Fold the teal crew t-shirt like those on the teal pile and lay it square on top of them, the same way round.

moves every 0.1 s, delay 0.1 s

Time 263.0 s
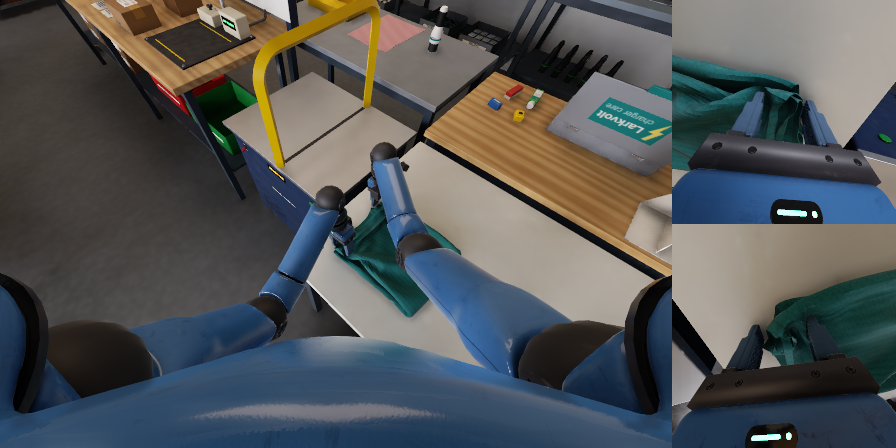C560 R540693377513598487570481431058e544630306 L504693339516598489430519569054e459647276 E500560

R503504498498500498497
R503505498498500498500 L502503499498500499497
R503505497498500498497
L502503499498500498497
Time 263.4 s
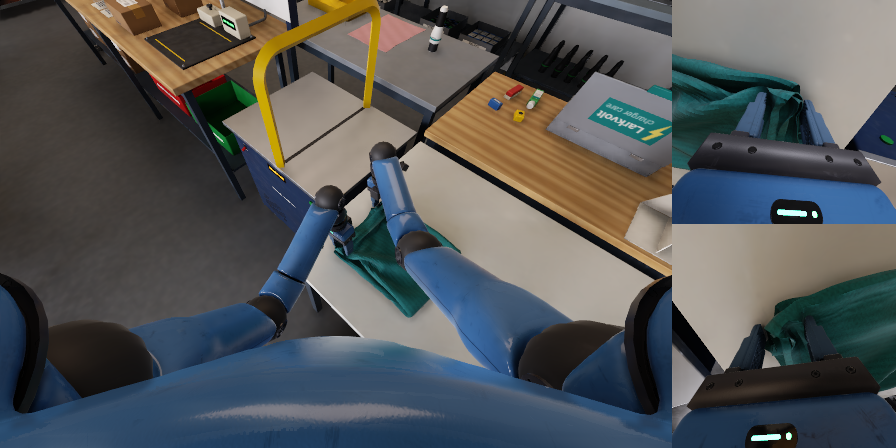C560 R541693377515598486570480431053e544630307 L504693339517598488430521568049e459647276 E500560

R504504497497501498497
L502504499498500498497
R504504497497500497497
L502503499498500498497
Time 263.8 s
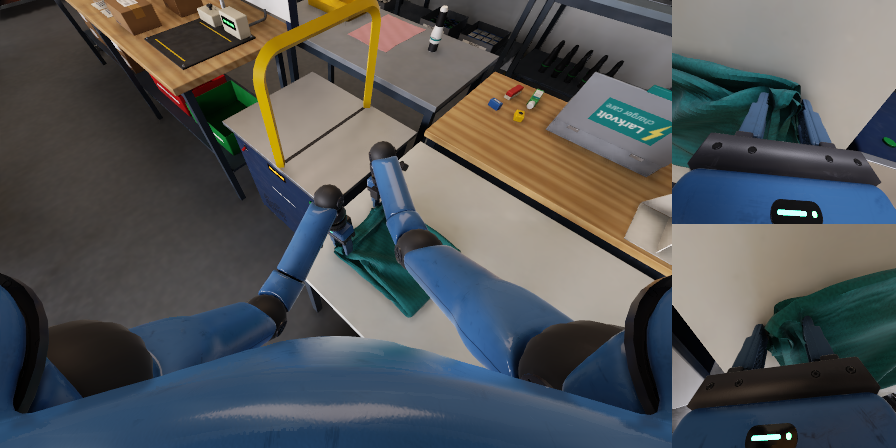C560 R541693377516598484569478431048e544629308 L505693339519597486431523568043e459647276 E500560

R504504497497500498497
R504504497497500497500 L503503499498500498497
R503504497497500497497 L503503499498500497500
L502503499498500497497
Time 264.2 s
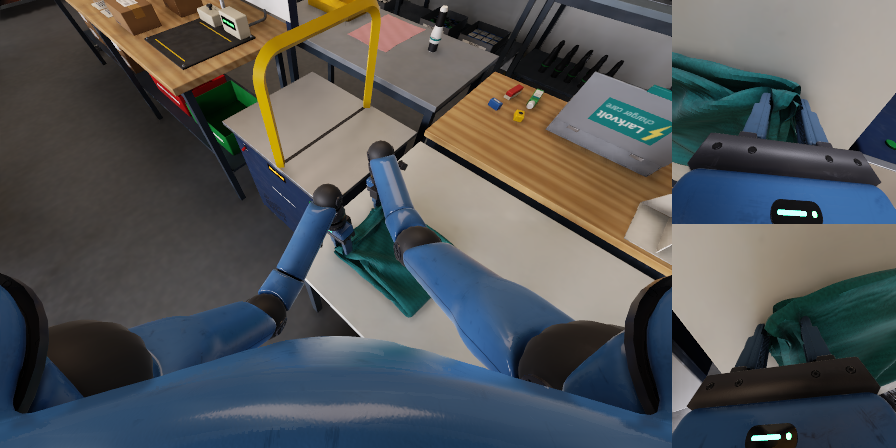C560 R541693377518597482569475432043e543628309 L505693339520597484431525568038e459647277 E500560

R503504497497501498497 L503503499498500498500
R504504497497501497500 L503502499498500498497
R504503497497500497497 L503502498498500497500
R504504497497500497500 L502503499498500497497
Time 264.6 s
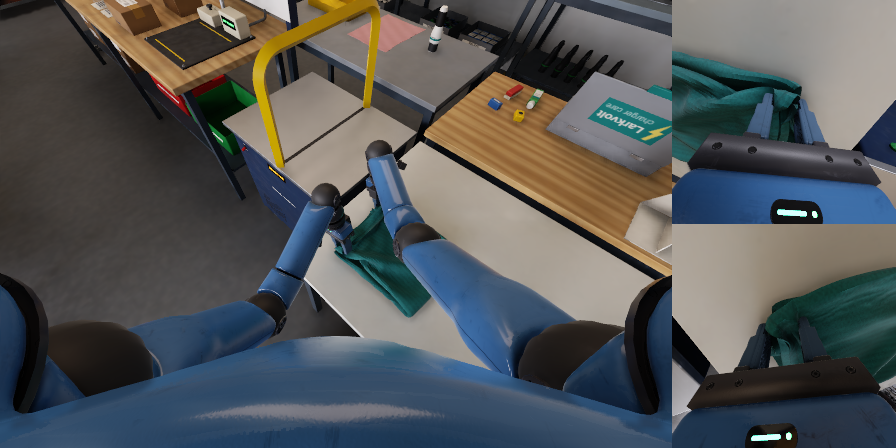C560 R541693377520596480568472432038e542626310 L505693339523596482432529567032e459647277 E500560

R503503497497500497497 L502503499497500498500
R503504497497500497500 L502503499497500498497
R503504498496500497497 L502503499497500497500
R503504498496500497500 L502502499497500497497
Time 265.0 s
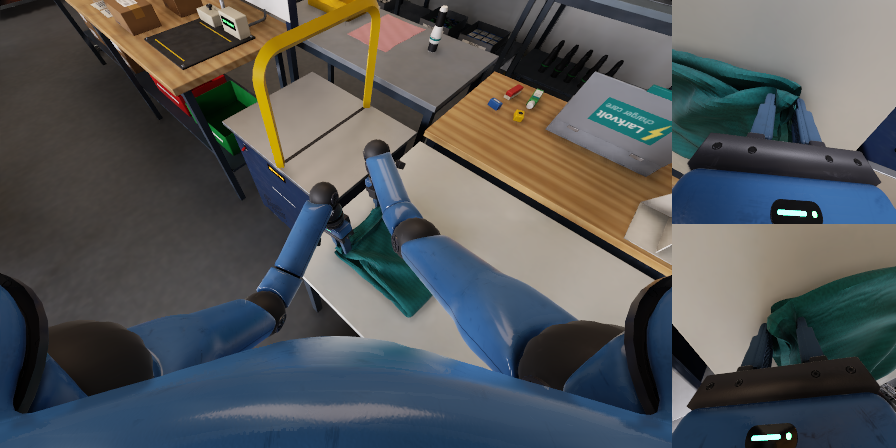C560 R541693376523595477567467434033e541624312 L505693338526594479433533566027e459647278 E500560

R503503498497500497497 L502502499497500497500
R503503497497500497500 L502502499497500497497
R503503497497500497497 L502503499498500497500
L502503499499500498497
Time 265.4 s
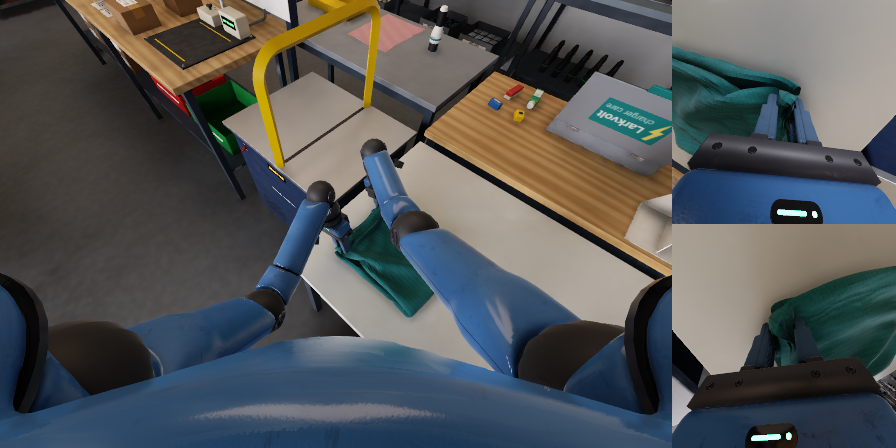C560 R542693376527593474566462435027e540621314 L505693338529592475434538565021e458646279 E500560

R503502498498500499497
L502502499499500499497
R503502499499500499497
R503503499 L502502499500500500497
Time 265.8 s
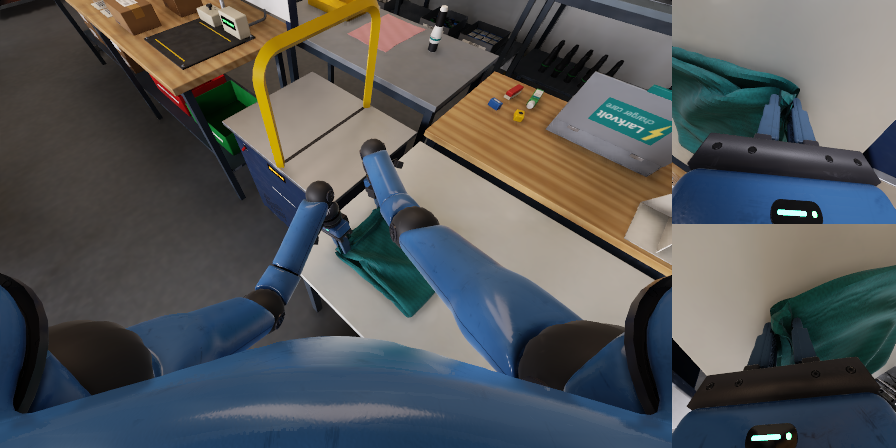C560 R542693375528592472565460436022e540619316 L506693338531592474435540564017e458646279 E500560

R502502499500500500497
L502502499500500500497
R502502499500500500497
L501502500500500500497
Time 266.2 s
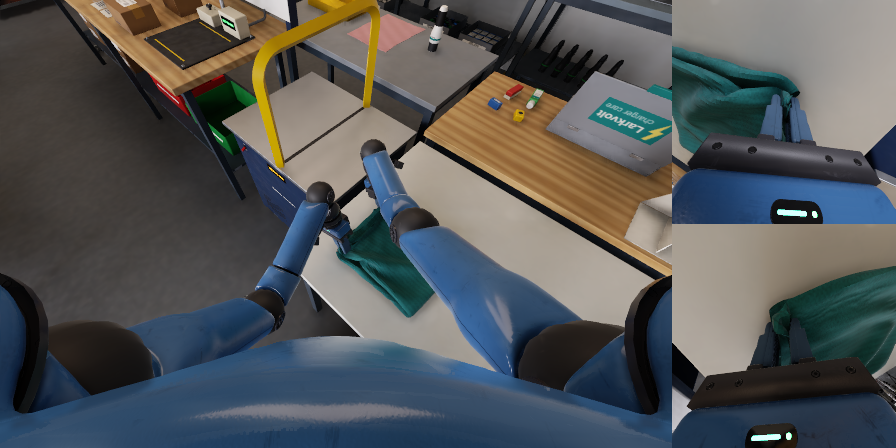C560 R542693375528592472566461436017e540620315 L506693337531592474435540564012e458646279 E500560

R502502499500500499497
L501502500
R501501499500500500497 L501502499
hold
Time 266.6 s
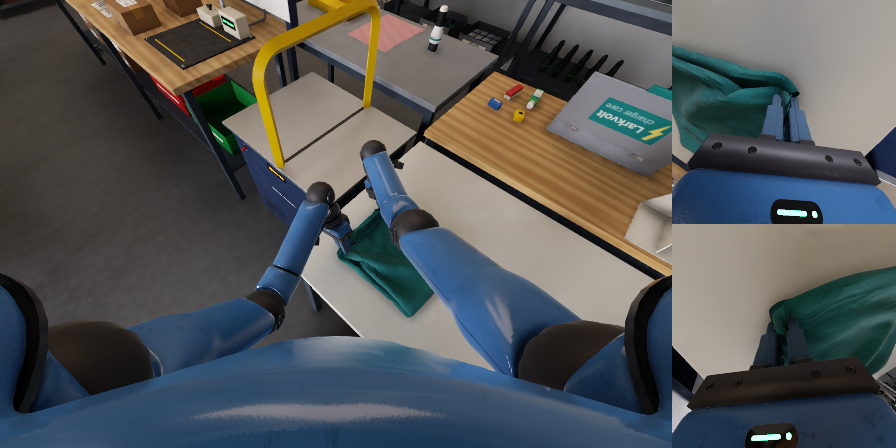C560 R543693375529592472565460436014e540620315 L506693337531592474435540564010e458646279 E500560

R501502500
R501502500
R501502500500500500497
R501502500500500500508 L501503500
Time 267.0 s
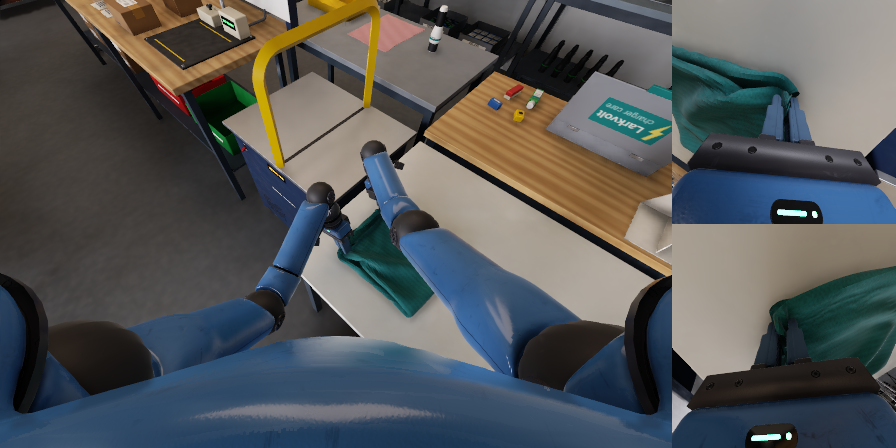C560 R543693375528592472565460436012e540621315 L506693337531592475435540564010e458646279 E500560

R501502500500500500508
hold
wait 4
R500502500500500500490 L500502500500500501495
L500502500500500501495
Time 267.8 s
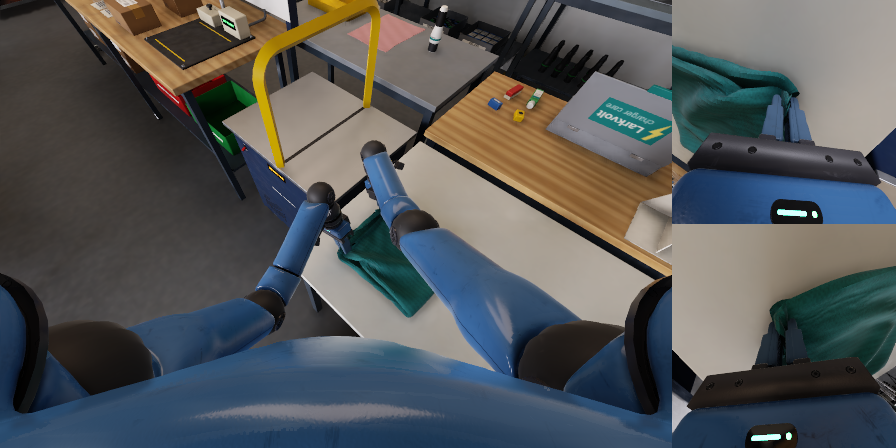C560 R543693375529592472565460435008e540621315 L507693337531592475435540564010e458646279 E500560

R500502501500500501500 L500502500500500500495
hold
hold
hold
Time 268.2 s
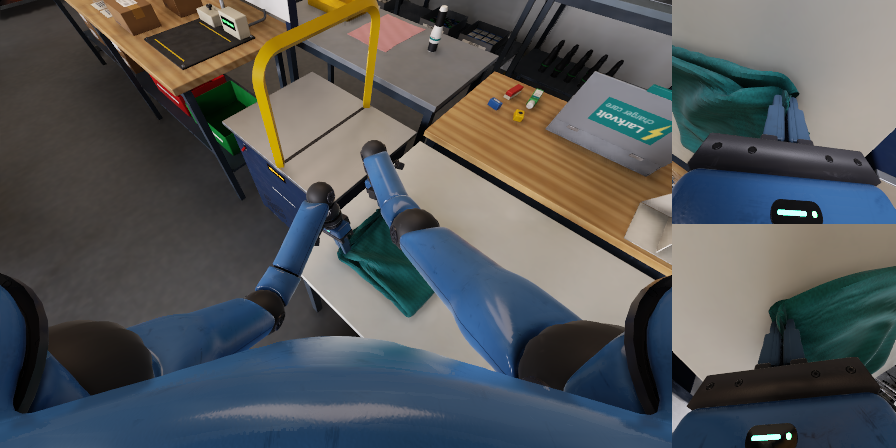C560 R543693375528592471565460436007e540620315 L506693337531591475435540564008e458646279 E500560

hold
L499501501
hold
L500502500
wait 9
R500498501501499500500 L500499501501500500500
R500493500502499500500 L500494500502499500500
